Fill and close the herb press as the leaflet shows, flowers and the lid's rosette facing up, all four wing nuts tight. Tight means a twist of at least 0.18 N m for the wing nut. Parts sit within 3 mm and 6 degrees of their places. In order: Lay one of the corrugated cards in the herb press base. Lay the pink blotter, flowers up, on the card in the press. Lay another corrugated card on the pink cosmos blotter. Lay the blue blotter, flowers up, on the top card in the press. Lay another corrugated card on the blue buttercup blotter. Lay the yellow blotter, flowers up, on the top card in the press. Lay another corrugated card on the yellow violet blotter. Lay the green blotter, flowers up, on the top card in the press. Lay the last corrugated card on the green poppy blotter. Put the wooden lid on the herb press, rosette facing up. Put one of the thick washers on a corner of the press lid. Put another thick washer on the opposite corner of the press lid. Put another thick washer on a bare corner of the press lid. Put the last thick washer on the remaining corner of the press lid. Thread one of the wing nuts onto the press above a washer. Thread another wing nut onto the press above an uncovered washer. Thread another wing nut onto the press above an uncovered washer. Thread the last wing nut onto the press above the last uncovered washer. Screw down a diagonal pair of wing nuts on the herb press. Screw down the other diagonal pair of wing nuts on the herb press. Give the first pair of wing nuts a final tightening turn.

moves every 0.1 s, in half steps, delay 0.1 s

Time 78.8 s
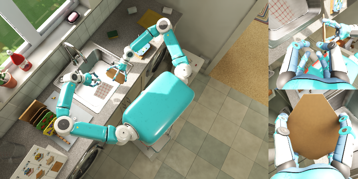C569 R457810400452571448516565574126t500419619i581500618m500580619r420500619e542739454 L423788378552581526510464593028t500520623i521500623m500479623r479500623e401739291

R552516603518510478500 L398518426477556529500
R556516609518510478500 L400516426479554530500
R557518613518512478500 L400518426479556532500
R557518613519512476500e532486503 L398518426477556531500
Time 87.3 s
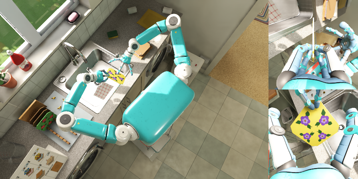C569 R465797406451569446512566574126t500407610i592500610m500591611r407500610e555734457 L443795392554572544486456589003t500508622i508500623m500492623r492500623e401743298

R471538473502498500500
R463548467
R469542467502500500500
R481528476
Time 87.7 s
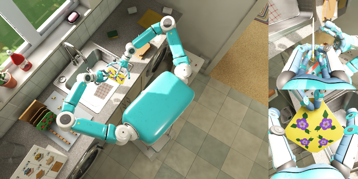C569 R459805400452569447511566575126t500407610i592500610m500591611r407500610e545737455 L443795392554572544486456589003t500508622i508500623m500492623r492500623e401743298

R490512486
hold
hold
hold
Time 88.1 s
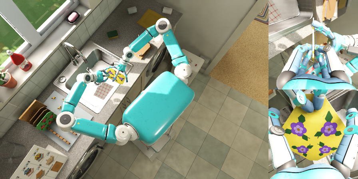C569 R456809397452570447512565575126t500407610i592500610m500591611r407500610e540739453 L443795392554572544486456589003t500508622i508500623m500492623r492500623e401743298

Rt500509507i491500506m500491506r508500506
Rt500513509i488500508m500488508r512500508
Rt500513509i488500508m500488508
Ri489500507m500490507r508500505
Ri498500501m500501499r506500503
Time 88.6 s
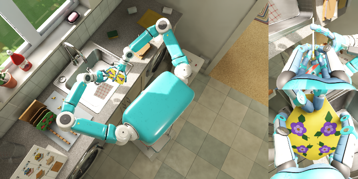C569 R456809397452570447512565575126t500418618i583500617m500583617r416500616e540739453 L443795392554572544486456589003t500508622i508500623m500492623r492500623e401743298

R502498498t500498499i501500499r505500503
Rt500501501i496500502m500494503r503500502
Rt500505502i488500505m500487506r507500503
Rt500509504i485500507m500484507r513500505
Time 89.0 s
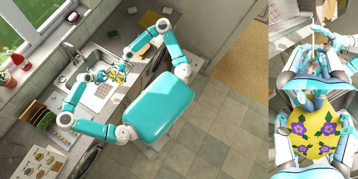C569 R456809397452570447512565575126t500419618i582500617m500582618r419500619e540739453 L443795392554572544486456589003t500508622i508500623m500492623r492500623e401743298

Rm500487506
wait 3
Rr512500505 Lt500489494i483501489m499517489r518501489
Lt500496498i494500497m500506497r506500497
Lt500501500i501500500m500499500r499500500
Lt500502500i502500500m500498500r498500500
Lt500503500i503500500m500497500r497500500
Lt500504499i504500499m500496499r496500499
Lt500511500i511500500m500489500r489500500
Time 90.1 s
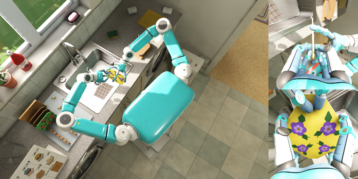C569 R456809397451569447512565575126t500420619i581500618m500580619r421500619e540739453 L443795392554572544486456589009t500511623i511500623m500489623r489500623e401743298

Lt500509500i512500499m500488499r491500500
Ri488500505m499489504r513500505 Li508500500m500492500
Li503500500m500497500
L500496496t500500501i500500501m500500501
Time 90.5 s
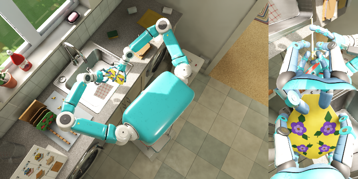C569 R456809397452570447512565575126t500420619i581500618m500580619r421500619e540739453 L443795392554572544486456589028t500521623i521500622m500479622r480500623e401743298

L492482490
L479466478
L465448455498502502500
R504498502 L462438431496506504500
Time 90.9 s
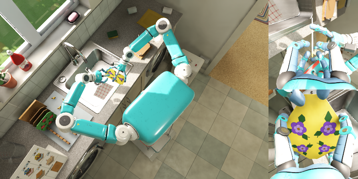C569 R456809397452570447512565575126t500420619i581500618m500580619r421500619e540739453 L440792390554572544486456589029t500521623i521500623m500479623r479500623e401742295

R512500518504502496500 L468442407492512506500
R523504541506504490500 L476452391486516510500
R536510571510508486500m499489505r514500506e534482507 L483458386486520512500
R548518595514510480500 L485458386486520512500
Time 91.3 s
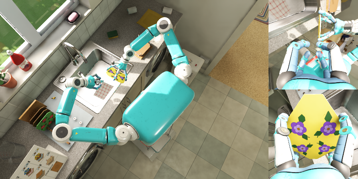C569 R458810402453572449515563576126t500420619i581500618m500580619r421500619e543738454 L432780371553577535495461592028t500521623i521500623m500479623r479500623e401737280

R554518607516512478500 L483458386484518512500e522474428
R553518611518512478500 L483460386484518510500e524478431
R555518613519512476500 L483458384484520510500e526484431
R555518613519512476500 L481458384484520512500
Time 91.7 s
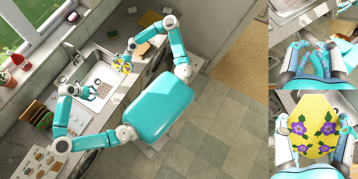C569 R469815425462584462530550581126t500420619i581500618m500580619r421500619e552734456 L428772346550584519511472595028t500521623i521500623m500479623r479500623e406732263

R555520613519512476500 L479462383484520512500
R555520615519512476500m499490504 L477468383484520512500
R555520613519512476500m499490504e510498500 L467480385484520512500
R555520611518514478500m499490504e502500500 L457494387484522514500
